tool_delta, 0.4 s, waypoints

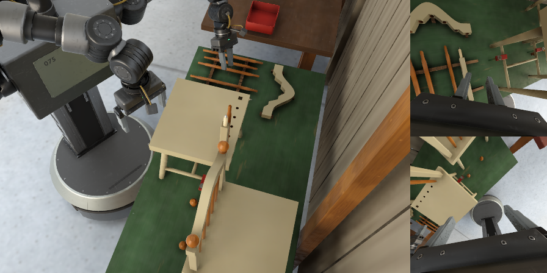R -155 841 565, 0 100 0, -75 0 -66, 110. L 97 1173 1030, 15 87 -48, -64 -28 -71, 34. Base. Camera 1375, 1 86 51, 100 -1 0

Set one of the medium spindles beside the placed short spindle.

R500500500 L407398514531468469500
